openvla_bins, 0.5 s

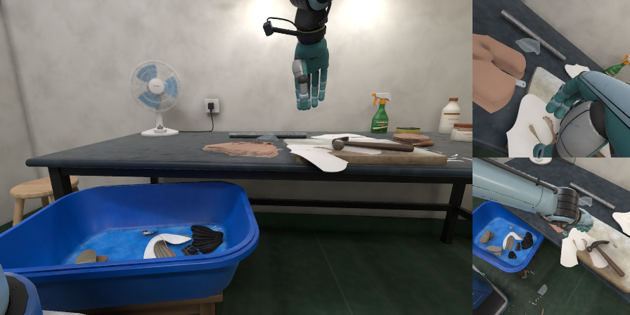R 187 -150 621, 8 98 20, 25 -22 94, 53, tips 18 21 148, 25 91 149, 5 92 150, -15 92 145, -33 95 130. Camera 865, -1 -97 -23

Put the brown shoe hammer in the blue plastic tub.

209 145 171 126 140 125 121 128 128 128 128 128 128 128 128 128 128 128 128 128 128 128
